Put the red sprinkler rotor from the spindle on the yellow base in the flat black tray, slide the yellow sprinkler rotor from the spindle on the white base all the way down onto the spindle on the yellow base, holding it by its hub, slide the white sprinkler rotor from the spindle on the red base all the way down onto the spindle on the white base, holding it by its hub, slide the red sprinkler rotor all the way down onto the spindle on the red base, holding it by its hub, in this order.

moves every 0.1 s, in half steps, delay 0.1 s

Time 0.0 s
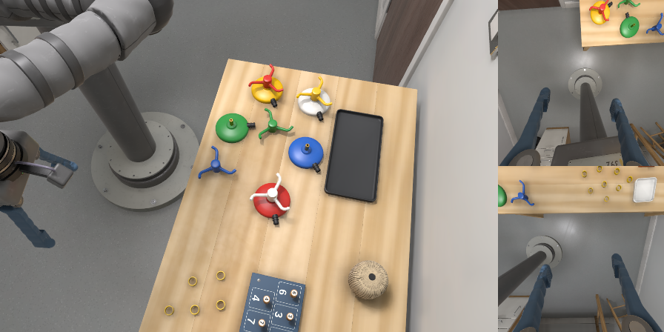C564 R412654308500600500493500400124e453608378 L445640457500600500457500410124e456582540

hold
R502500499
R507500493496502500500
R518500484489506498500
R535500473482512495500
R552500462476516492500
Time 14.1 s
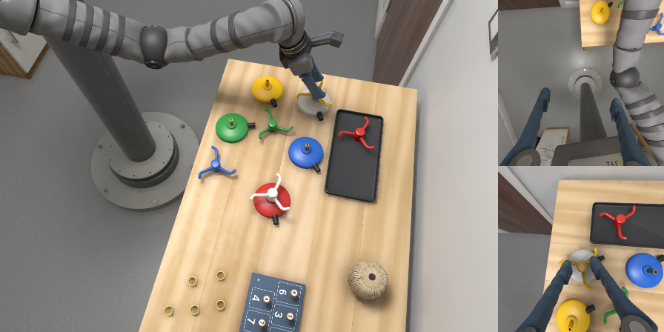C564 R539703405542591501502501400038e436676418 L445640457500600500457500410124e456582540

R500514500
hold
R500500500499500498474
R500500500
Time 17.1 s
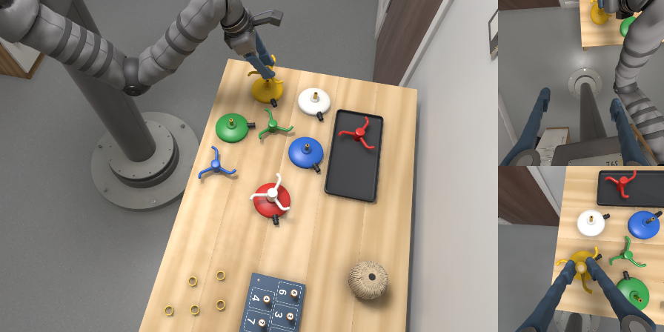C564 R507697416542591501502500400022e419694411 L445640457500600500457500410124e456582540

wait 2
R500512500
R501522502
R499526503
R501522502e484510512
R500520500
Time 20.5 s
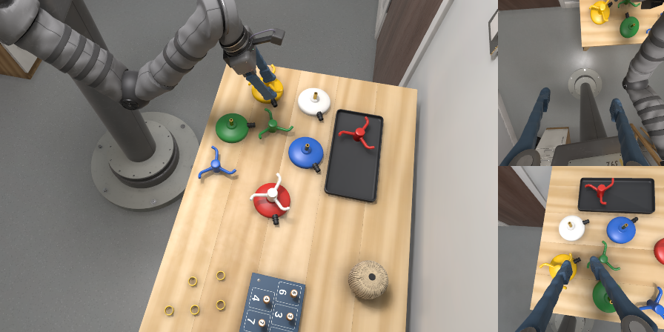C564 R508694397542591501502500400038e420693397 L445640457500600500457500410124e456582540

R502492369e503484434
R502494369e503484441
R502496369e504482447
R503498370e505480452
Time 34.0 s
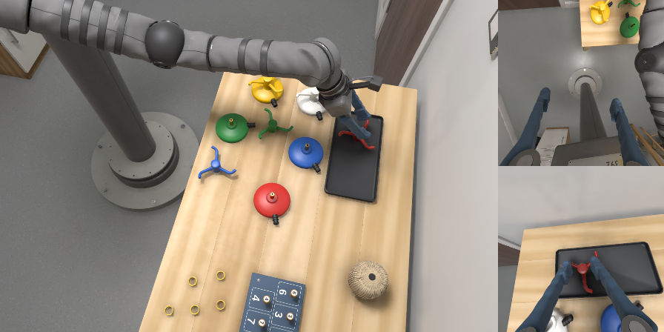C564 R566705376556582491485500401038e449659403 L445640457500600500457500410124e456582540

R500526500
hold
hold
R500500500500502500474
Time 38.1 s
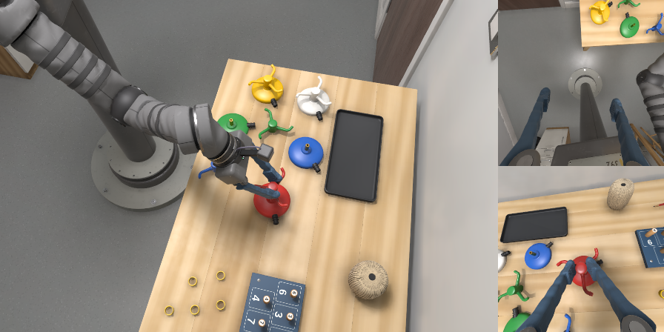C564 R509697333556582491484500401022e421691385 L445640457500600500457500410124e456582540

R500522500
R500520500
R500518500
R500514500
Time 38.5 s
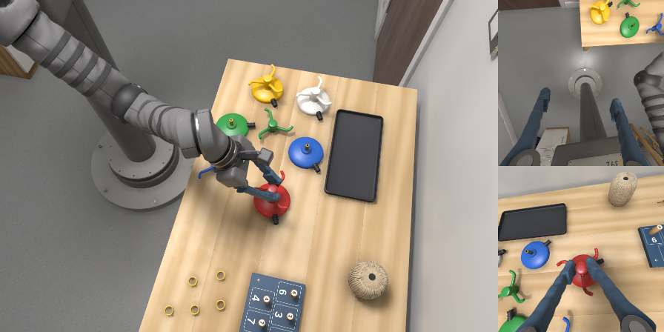C564 R509701333556582491484500401022e420692387 L445640457500600500457500410124e456582540

hold
hold
hold
R500510500
R500520500
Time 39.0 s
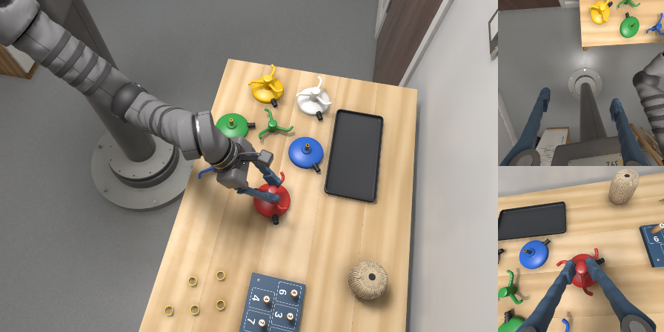C564 R509702333556582491484500401022e420692388 L445640457500600500457500410124e456582540

R500524500e492508505
R500520500
R500512500
hold
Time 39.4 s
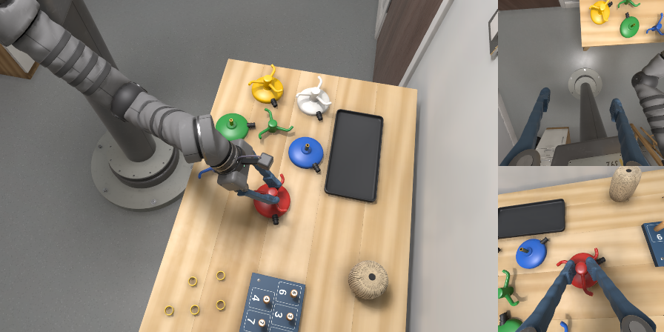C564 R509706333556582491484500401022e419693389 L445640457500600500457500410124e456582540

hold
R500504500500500500516
hold
hold
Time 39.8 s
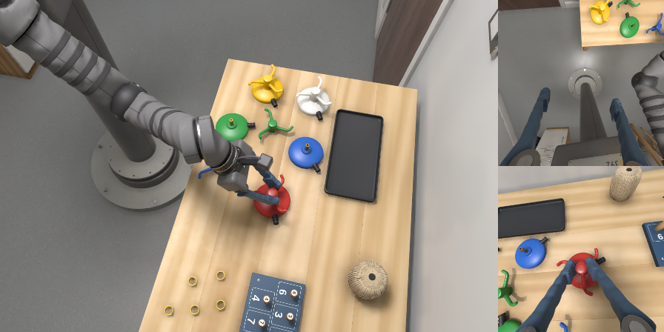C564 R509706333557582491484500401022e419693389 L445640457500600500457500410124e456582540

hold
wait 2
R500476500
R498448501
R487416501e505486456
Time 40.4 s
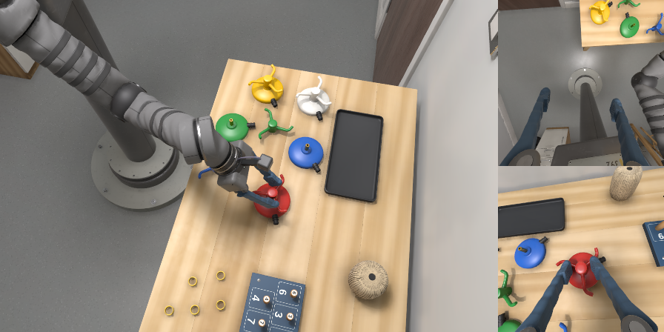C564 R509706333557582491484500401038e419693389 L445640457500600500457500410124e456582540

R472400504e497486440
R452400507e482492426
R440410510
R440436510
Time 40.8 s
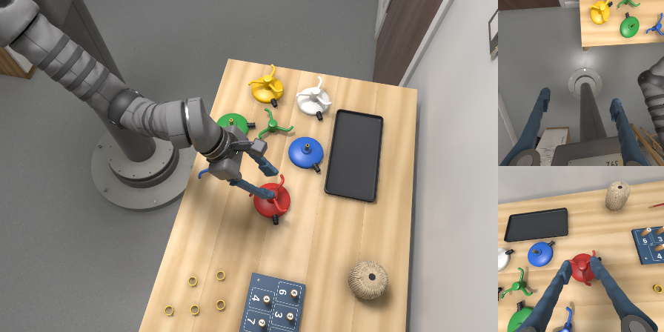C564 R505691333557582490483499401038e419691381 L445640457500600500457500410124e456582540

R453458508
R473480506
R488492503
hold
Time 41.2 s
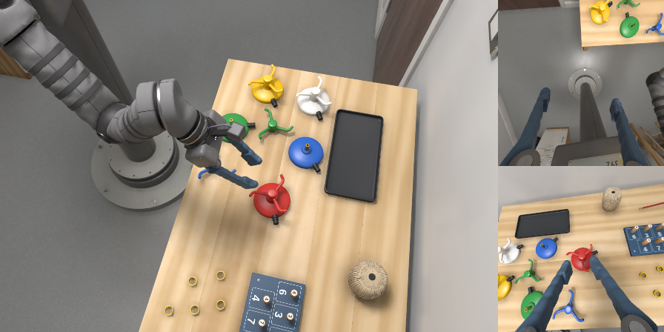C564 R497682335557582490484499401038e414691372 L445640457500600500457500410124e456582540

hold
hold
hold
hold
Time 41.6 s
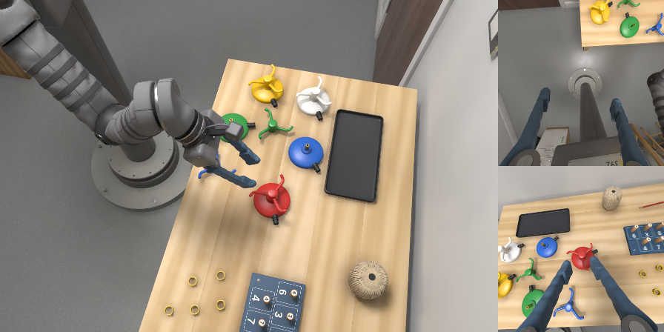C564 R496681335557582491484500401038e414691372 L445640457500600500457500410124e456582540

hold
hold
hold
hold
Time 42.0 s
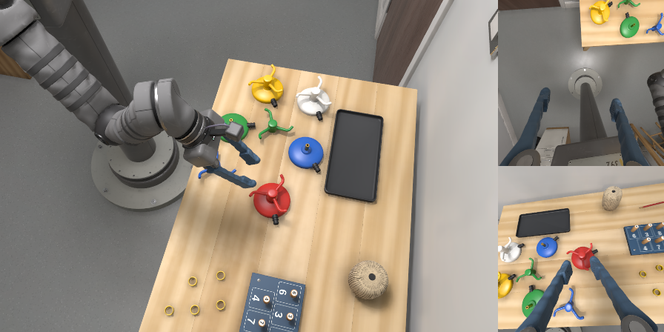C564 R496681335557582491484500401038e414691372 L445640457500600500457500410124e456582540

hold
hold
hold
hold
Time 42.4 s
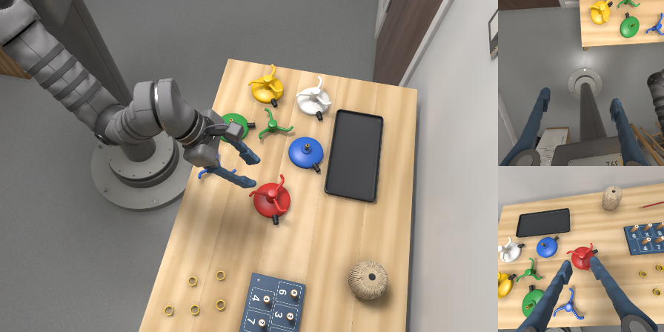C564 R496681335557582491484500401038e414691372 L445640457500600500457500410124e456582540

done
